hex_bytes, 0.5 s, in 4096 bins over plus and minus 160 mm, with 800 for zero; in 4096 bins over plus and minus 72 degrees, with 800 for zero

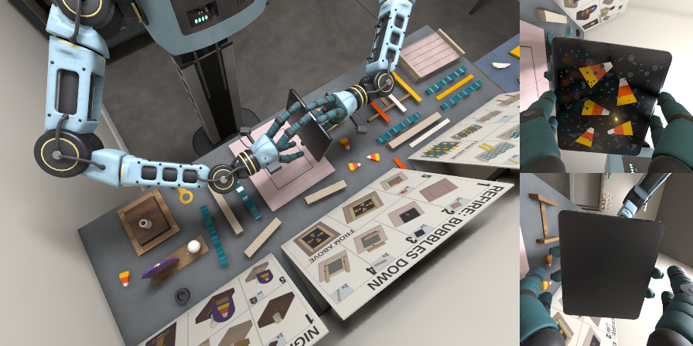R 95 554 288, 84 0 54, -6 -99 10, 112, tips 19 -82 121, 19 82 121, -19 82 121, -19 -81 121. L 110 553 302, -84 -1 -54, 7 -99 -10, 112, tips 19 72 127, 19 -71 128, -19 -75 125, -19 68 130. Base. Camera 739, -1 95 31, 100 1 0

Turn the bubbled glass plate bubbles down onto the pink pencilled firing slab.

8068038688008008000008008008008008008008008008008008008008018007FC800800800000800800800800800800800800800800800800800800800
